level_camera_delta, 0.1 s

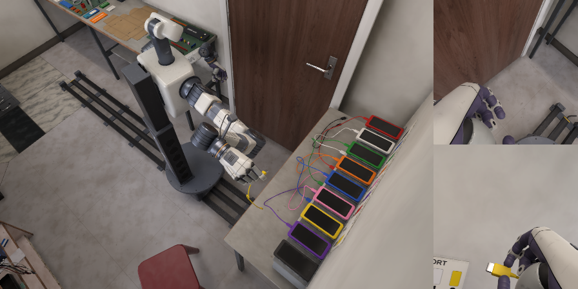R 60 789 379, 64 73 -25, 37 -57 -73, 4, tips 17 33 106, 19 59 108, 7 45 64, -10 42 57, -22 41 52. L -114 1263 1285, -14 74 -66, -81 -46 -35, 14, tips 17 -26 106, 17 -67 108, 7 -43 74, -10 -40 66, -21 -39 60. Base. Camera 2104, -9 84 54, 99 10 0

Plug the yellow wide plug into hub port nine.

R487534480502500501496t500503498i501494497m500500499r500501499l500500499 L500500500500500500501t500501501i500500500m500500500r500500500l501500499 B500500500
